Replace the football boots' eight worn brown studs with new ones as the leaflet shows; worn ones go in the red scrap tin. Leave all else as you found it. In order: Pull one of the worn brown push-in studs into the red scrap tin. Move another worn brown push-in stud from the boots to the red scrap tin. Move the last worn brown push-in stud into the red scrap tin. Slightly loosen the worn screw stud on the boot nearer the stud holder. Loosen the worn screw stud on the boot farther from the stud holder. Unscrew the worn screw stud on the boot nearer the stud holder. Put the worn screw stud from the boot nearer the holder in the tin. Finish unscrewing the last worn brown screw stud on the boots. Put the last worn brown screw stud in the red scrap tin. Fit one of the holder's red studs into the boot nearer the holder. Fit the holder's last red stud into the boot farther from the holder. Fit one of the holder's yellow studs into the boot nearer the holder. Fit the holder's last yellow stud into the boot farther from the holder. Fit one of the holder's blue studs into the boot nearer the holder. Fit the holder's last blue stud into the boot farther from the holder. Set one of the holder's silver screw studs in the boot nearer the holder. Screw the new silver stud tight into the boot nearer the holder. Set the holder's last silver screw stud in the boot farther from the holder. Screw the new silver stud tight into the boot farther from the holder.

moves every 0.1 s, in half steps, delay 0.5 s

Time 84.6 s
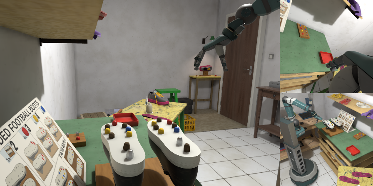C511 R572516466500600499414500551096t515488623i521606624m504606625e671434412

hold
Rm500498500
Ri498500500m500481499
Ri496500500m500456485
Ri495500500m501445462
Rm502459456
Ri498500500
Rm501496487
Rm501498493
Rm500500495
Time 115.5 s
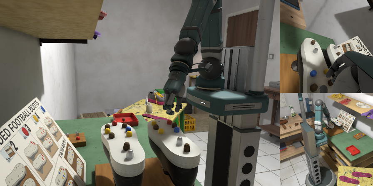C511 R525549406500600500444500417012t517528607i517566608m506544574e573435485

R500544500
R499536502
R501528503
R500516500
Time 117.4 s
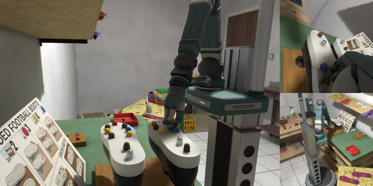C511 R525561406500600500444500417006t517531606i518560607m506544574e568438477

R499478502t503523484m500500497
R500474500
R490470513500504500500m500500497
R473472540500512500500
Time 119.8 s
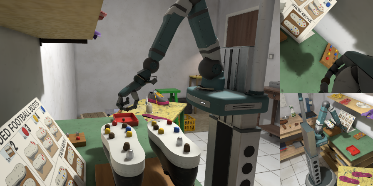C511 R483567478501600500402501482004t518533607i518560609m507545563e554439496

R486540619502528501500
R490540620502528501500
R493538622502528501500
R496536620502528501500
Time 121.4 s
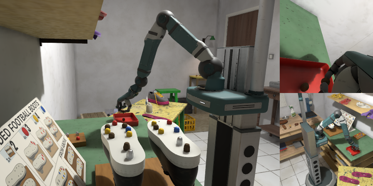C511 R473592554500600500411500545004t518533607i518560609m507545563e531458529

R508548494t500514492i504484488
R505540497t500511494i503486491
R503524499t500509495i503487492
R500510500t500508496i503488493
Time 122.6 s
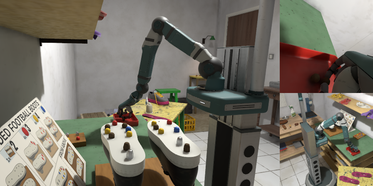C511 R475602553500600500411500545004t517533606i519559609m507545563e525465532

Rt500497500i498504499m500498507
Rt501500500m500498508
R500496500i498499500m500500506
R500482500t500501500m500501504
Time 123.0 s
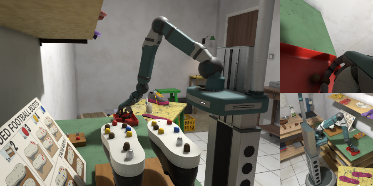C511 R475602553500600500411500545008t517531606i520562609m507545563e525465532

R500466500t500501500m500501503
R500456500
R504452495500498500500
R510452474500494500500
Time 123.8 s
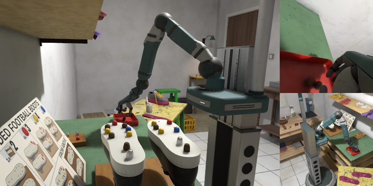C511 R475595553500600500411500545012t517528606i517566608m507543574e529460530

R526444397498478499500
R522446396498476499500
R522448396498474499500
R521450391498472499500
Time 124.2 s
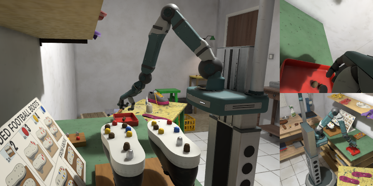C511 R479584542500600501408499538012t517528606i517566608m507543574e536451523

R519452391498470499500
R520454389498468499500
R521456387498468499500
R523458386498468499500
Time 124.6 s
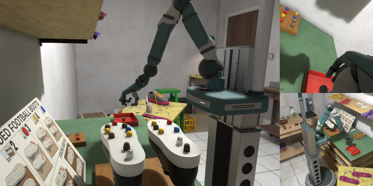C511 R484573522500600500403499523012t517528606i517566608m507543574e548442511

R524460384498468499500
R524464384498466499500
R524466382498466499500
R525470380498466499500
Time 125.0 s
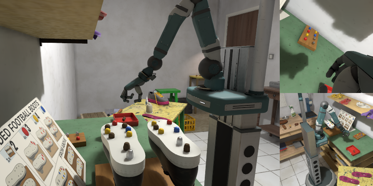C511 R488563501500600501400500502012t517528606i517566608m507543574e562436503

R527472381498466499500
R529476381498466499500
R531478380498466499500
R534484379499468497500
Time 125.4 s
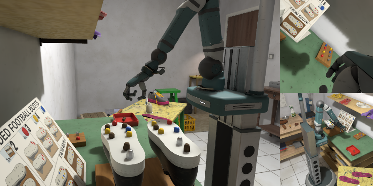C511 R493555479499600501402500479012t517528606i517566608m507543574e573434500

R534486377498468499500
R534490379498470499500
R534494379498470499500
R532498378498472499500
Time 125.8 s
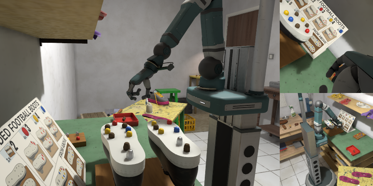C511 R498550456499600501410500456012t517528606i517566608m507543574e577433498

R531502380498474499500
R526506391498478499500
R521508406498482499500
R516508429498488499500
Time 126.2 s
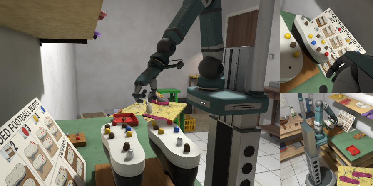C511 R504547433500600501422500438012t517528606i517566608m507543574e575434494

R512506449498492499500
R507502471
hold
hold
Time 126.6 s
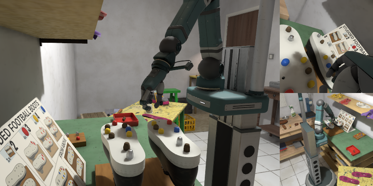C511 R508548411500600501434500425012t517528606i517566608m507543574e569436485

hold
hold
hold
R500518500
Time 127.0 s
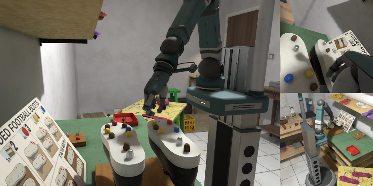C511 R510549402500600500438500422012t517528606i517566608m507543574e567438479

R500538500
R500546500
R500544500
R501536503
R501528503
R500516500
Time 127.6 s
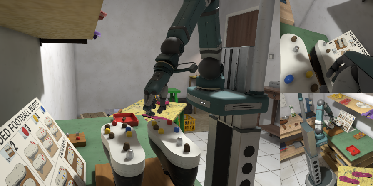C511 R510550402500600500438500422012t517528606i517566608m507543574e566438478

hold
hold
Rt500505500i500495500
hold
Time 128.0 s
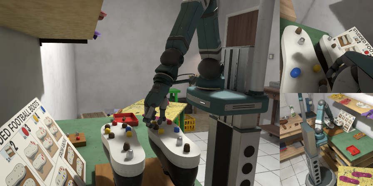C511 R510559402500600500438500422012t517528606i517566608m507543574e562441473

hold
Rt500501500i500495500
Rt500497500i500499500
Rt501507496i502492496m500500499
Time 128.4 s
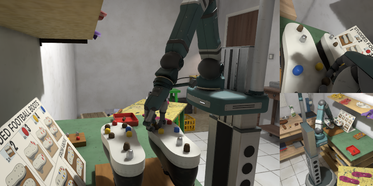C511 R510561402500600500438500422012t517528606i517565607m507543574e561442472

Rt502517490i503484490m500500497
Rt503523486i505479485
Rm500500497
R502496501t503523486i504476484m500500497
R500492500t503523486m500500497
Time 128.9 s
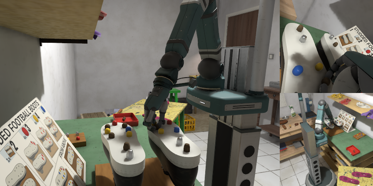C511 R510561402500600500438500422006t517531607i518560608m507543574e561442472

R500488500i506476483m500500497
R500484500t503523485i506476482m500500497
R500476500
R498470506m500500497
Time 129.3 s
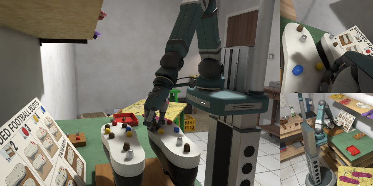C511 R510561402500600500438500422004t518533606i518560608m507544571e561442472

R487472529500506500500
R474478557500514500500
R460484582500520500500t502523484m500501498
R453492596500524500500
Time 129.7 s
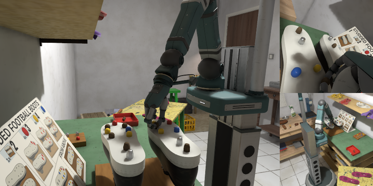C511 R510558402500600500438500422004t518533607i518560609m507544567e562441474

R449504603502526501500
R446512605502526501500
R449520603502528501500
R450526606500528500500
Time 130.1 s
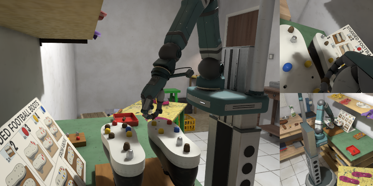C511 R507553409500600500433500426004t519533607i518560609m507544564e565438479

R454530607502528501500
R458534608502528501500
R460538609502528501500
R463540610502528501500
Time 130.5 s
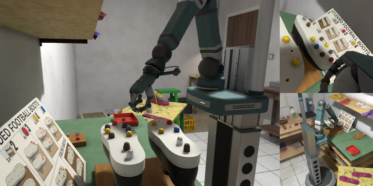C511 R497553430500600500420500439004t518533606i518560609m507545563e566436486

R467542611502530501500
R470544610500530500500
R474546611502528501500
R478546610502528501500
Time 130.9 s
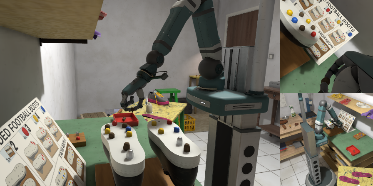C511 R489560450500600499410500456004t518533606i518560609m507545563e562437490

R482546612502528501500
R484546612502530501500
R488546613502530501500
R490546612502530501500t502523485i506476480
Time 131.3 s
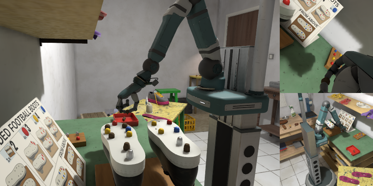C511 R484568471501600499403500476004t518533606i518560609m507545563e554439493

R494544613502528501500
R496544614502528501500
R498540615502528501500
R498536615502528501500
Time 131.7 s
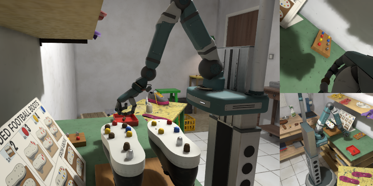C511 R480578493501600499400501496004t518533606i518560609m507545563e544443499

R497528604502526501500
R497520591502522501500
R497512570502516501500
R498506552502512501500
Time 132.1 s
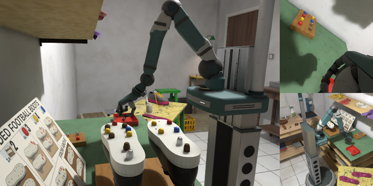C511 R479587514501600500401501516004t518533607i518560609m507545563e535449508

R499502529
hold
hold
hold
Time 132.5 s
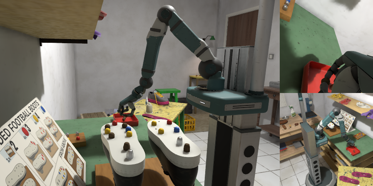C511 R479592534500600500405500532004t518533607i518560609m507545563e531454519

R493522508500502500500t501519488i505479483
R488542513t500515491i504482486m500501499
R490548512t499512494i503485489
R496540505t499510495i503486491
R502524501t500508496i502488492
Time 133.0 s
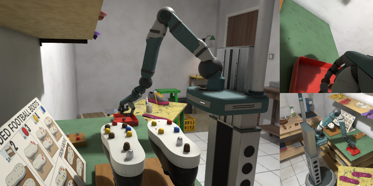C511 R478592538500600500407500536004t518533607i518560609m507545563e531455522

Rt500507497i501489493m500500501
hold
Rt500506497i501490493
Rt500505498i501493495
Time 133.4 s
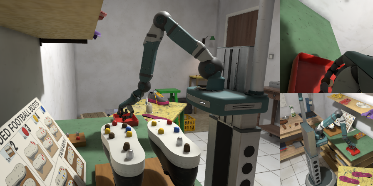C511 R477599540500600500407500537005t518533606i519560609m507545562e526461525

Rt500502499i501497498
Rt500499500i500501500
Rt500496501i500503500
Rt500494501i500505500
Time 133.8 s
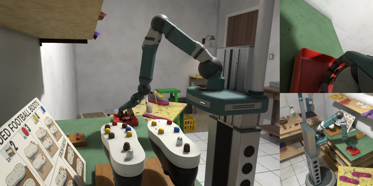C511 R477602541500600500407500537005t517533607i519559608m507546563e524463526

Rt500494501i499506499m500499505
Rt500498499m500498507
Ri499501500m500498507
R500498500m500500506
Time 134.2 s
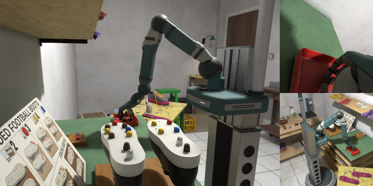C511 R477602540500600500407500537006t517532607i519560608m507546563e524463526

R500482500m500500504
R500466500m500500503
R500454500
R499454496
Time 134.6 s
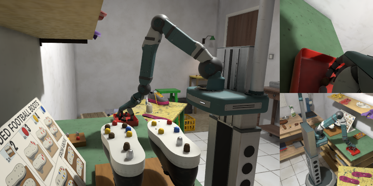C511 R477602540500600500407500537014t517526607i518566608m507544567e524463526

R499460470500494500500
R496468440500486500500
R489468415500478500500
R484464403500476500500
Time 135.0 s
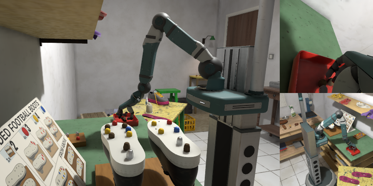C511 R477598541500600500407500537013t517527606i518566608m507544573e526461525

R480460397500474500500
R480458395500474500500
R479456393498474499500
R481458393498474499500
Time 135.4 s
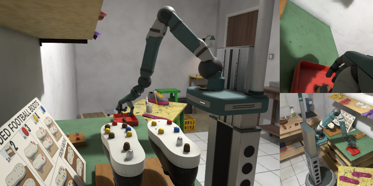C511 R477591537500600500406500534013t517527606i518566608m507543574e532454520

R481458392498474499500
R483458392500474500500
R486458391500474500500
R490460390498476499500
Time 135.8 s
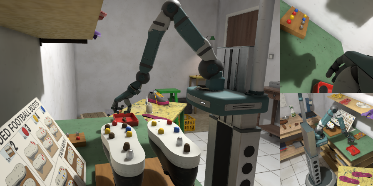C511 R473582515500600501401500514013t517527606i518566608m507543574e536448509

R490460390498476499500
R495462389498476499500
R497464390498476499500
R501464389498476499500
